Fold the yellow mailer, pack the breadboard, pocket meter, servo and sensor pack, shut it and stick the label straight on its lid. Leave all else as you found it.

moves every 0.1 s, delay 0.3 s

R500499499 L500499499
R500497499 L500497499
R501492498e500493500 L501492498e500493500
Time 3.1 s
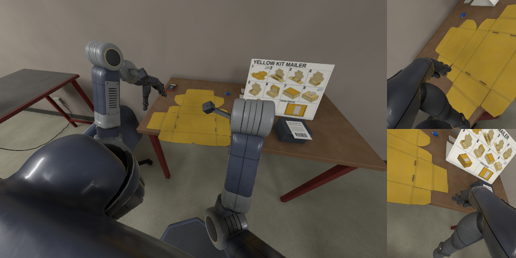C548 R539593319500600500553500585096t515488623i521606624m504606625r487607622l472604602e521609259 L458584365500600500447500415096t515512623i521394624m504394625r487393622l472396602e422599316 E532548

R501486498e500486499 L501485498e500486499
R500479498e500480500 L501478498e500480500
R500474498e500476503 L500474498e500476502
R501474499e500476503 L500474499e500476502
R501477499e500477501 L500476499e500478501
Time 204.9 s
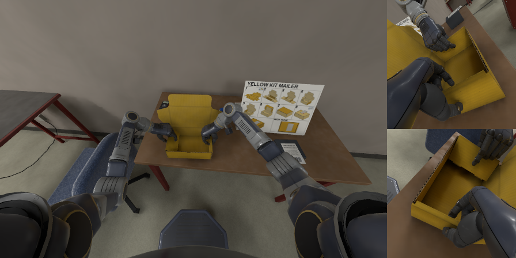C552 R521656345509598481401510506002t514528623i519546619m506546563r490544555l478542550e580609290 L469653348530595500405530494025t514482624i516431624m506454564r491460562l478461558e428623276 E500552

L501506495t501496500i499500500m500503512r499500505l501500501
L498502496t502486498i500510498m500502508r499500502l501500500
L495500497499500501500t502487499i500509499m500501502r500500501l501500498
L494500498499500504500i501507499r500499499
L495500498499500506500t502489498i501505499m500501498r500499498l500500498
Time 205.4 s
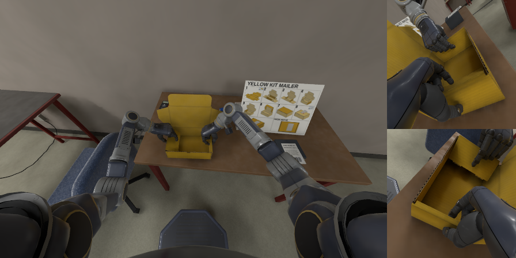C552 R521656344509598481401510506002t514528623i519546619m506546563r490544555l478542550e579609290 L469652347530595499405530494028t513484624i515427625m507456570r490460563l479461559e428623275 E500552

L494501499500500506500t502490498i501508499m500501498
L494501499500500505500
L494502500500500504500t501493499i501510498m500501498l500500499
Lt500495500i501511498
Li501512498
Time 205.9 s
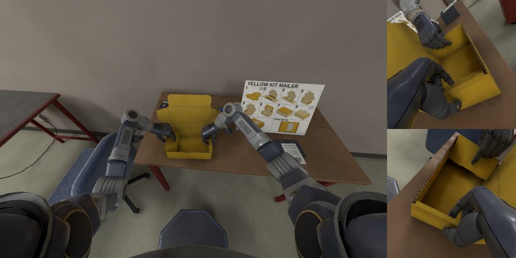C552 R521656344509598481401510505002t514528623i519546619m506546563r490544555l478542550e579609289 L467652347522598499403522495019t514476624i515430625m506455571r490459562l479461557e427623275 E500552

hold
Lt500496499
L496503500500499502500
L496503500500499507500i502512497
L495503500
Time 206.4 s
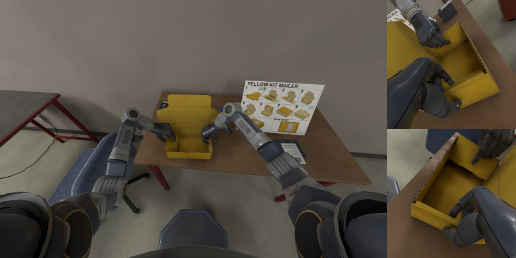C552 R521656344509598481401510505002t514528623i519546619m506546563r490544555l478542550e579609289 L467652347519598499402519495018t515475624i515430625m506455571r490459562l478461556e427622276 E500552

Rt505533487i503483490 L494502500499499496500t499499500i501509498
L493502500499499490500t499500500i501507499
L493502500m500502500l501500501
Lm500502500r500500501
L494503500i501508498
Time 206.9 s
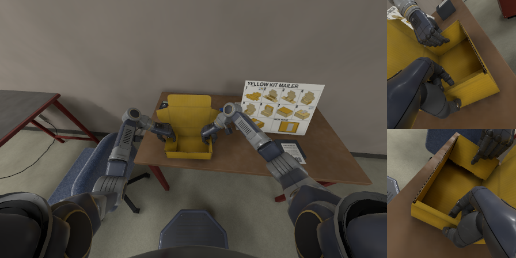C552 R521656344509598481401510505002t514528623i518546619m506546563r490544555l478542550e579609289 L467652347519598499402519495017t514475624i515431625m506455570r490459562l478461556e427622276 E500552

hold
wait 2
L495502500500499496500
L495501499499499493500
L495500499499499493500
L496500499499499493500i501505499
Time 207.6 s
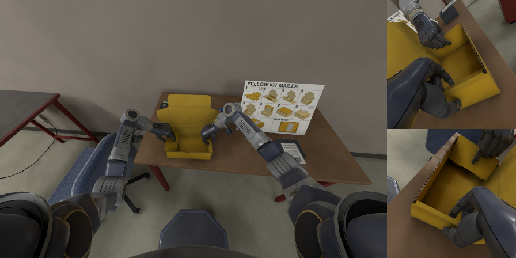C552 R521656344509598481401510505002t514528623i518546619m506546563r490544555l478542550e579609289 L467652347522598499403522495018t514475624i516430625m506455571r490459563l479461557e427623275 E500552

L496500499499499490500t500499500i500502500m500500499
L495501499500499489500t501500500i500499500
L495504500500500493500t501501500i500498500
L497508500t501499500i500501500
L500512500t500501500i500501500m500501501
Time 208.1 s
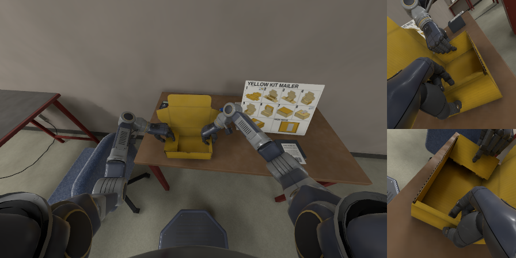C552 R521656344509598481401510505003t514528623i518546619m506546563r490544555l478542550e579609289 L467651346537593498407536493021t513478624i516429625m506455571r490459563l479461557e427623275 E500552

L503516499t500504500i500498500m500501501
L504518499m500502502
L504519499t500503500m500503505
hold
Lt502493499i500505499m500504510r500501504l500500503
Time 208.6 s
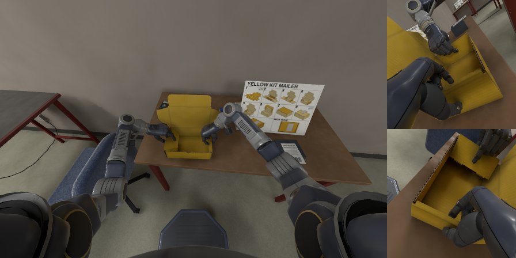C552 R521656345509598481401510506002t514528623i518546619m506546563r490544555l478542550e579609290 L467652347540591500409540494027t514481624i516425626m506453566r490459563l479461557e428623275 E500552

L500516498497500501500t502491499i500507499m500503508r500501503l500500502
L498514498497500504500i500507499m500503507r500500502l500500501
L497513499496500507500t501492499l500500499e496499500
L497512499497500509500m500503506
L496510499498500511500m500503505
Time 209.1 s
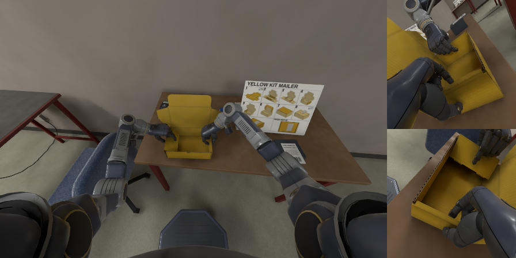C552 R521656345509598481401510505002t513528623i518546619m506546563r490544555l478542550e579609291 L467653348538592501408538494026t514481624i515425625m507454565r490460563l479461559e428623275 E500552

L496509499498499510500r499500500
L496508499498499506500r500500499l500500499
L496508499498500503500
L495507499498500502500
L495505499498499502500l501500500
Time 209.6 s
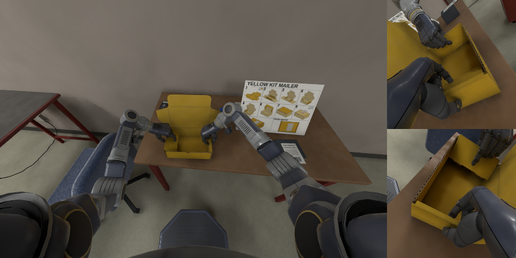C552 R521655345509598481401510505002t514528623i518546619m506546563r490544555l478542550e579609290 L466652347522598501403522494021t515476624i515424625m507455567r490459563l478461558e426623275 E500552

Rt505532487i504482489 L495504499
L495504499499500501500
Lt500499500i501510499
hold
hold
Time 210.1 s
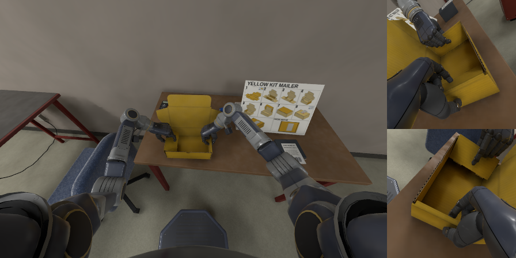C552 R521655344509598481401510505002t514528623i518546619m506546563r490544555l478542550e579609290 L466652347519598499402519494020t515474623i515422625m507456569r490459563l479461557e426622275 E500552

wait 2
L497503499499499497500
L498500499499499494500i501510499
L499499499500500493500t500502500i501507499m500500502r500500501
L500497499500500493500t500506501i500501500m500500502r500500502l500500502
L501494500499500492500t500509501i500497500m500500502
L502492501499500490500m500500503r500500502l500500502
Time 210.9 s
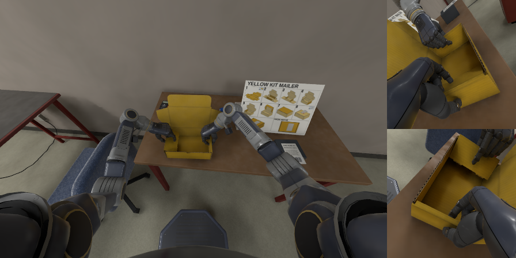C552 R521655344509598481401510505002t514528623i518546619m506546563r490544555l478542550e579609289 L466652347523597499403523494020t515475624i515424625m507456570r490459563l479461557e426623275 E500552

L503491501500500490500t500506500i500494500r500500502
L503491501500500490500
L503493501499500492500t500502500i500496500
L503496500500500495500t500492499i500505500
L502503499500500502500t501489499i501509500m500500499r500500498l500500499
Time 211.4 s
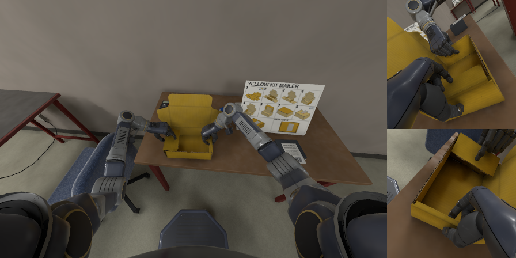C552 R521655344509598481401510506002t514528623i518546619m506546563r490544555l478542550e580609289 L468648347539592498408538494031t515485625i515422625m507456574r490459565l479461559e427623275 E500552

L500509499500500508500m500500498l500500498
L499512499501500510500t500492499i500506499r500500498
L499513499501500510500t500493499i500506499m500500498
L500515498500500507500i500506499r500500499
L502515497500500504500t501495500i501506500l501500499
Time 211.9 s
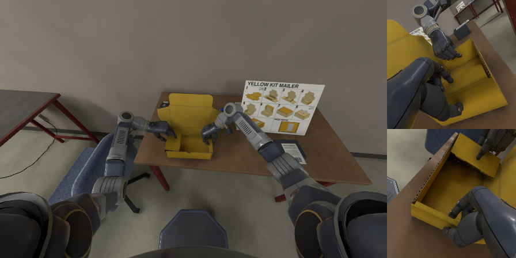C552 R521655344508598481401510506002t514528623i518545619m506546562r490544555l478542550e580609289 L468648347541591498409541493026t515481624i516424625m507456573r490459565l479461559e427623275 E500552

L503516497t501494500
L505517496t500495500m500501501r500500499l500500499
L506518496t500498500i500500499m500500502r499500500l499500500
L506518496t500500499i499498499r500500501
L505517496t500500499i499496500m500500503l500500501
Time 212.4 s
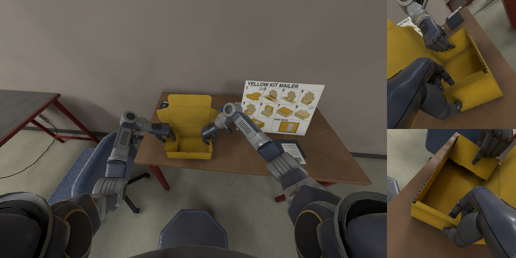C552 R521656344509598481401510505002t514528623i518545619m506546563r490544556l478542550e579609290 L468653347531595500405531494021t515478624i516430625m507454567r490460563l479461557e427623275 E500552

Li500496500r500500503
Lr500500503
Li500499500r500500503
Lr500500505
Lt501496500
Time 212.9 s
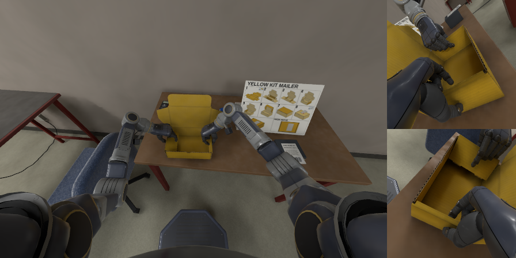C552 R521656345509598481401510505002t514528623i518545619m506546563r490544555l478542550e579609290 L469654348530595501405530494028t514483624i515427624m507452566r490459558l478461557e428623275 E500552

Lm500502503r501501506
L502511496497500498500t501499500i500496500r501501507
L501503497496500496500t501501501i500495501m500504506r500501509l501500501
L500496497496500493500t501501501i500495501m499503507r500502512l501500502
L499492498498500488500t501501501m499504509r499501511
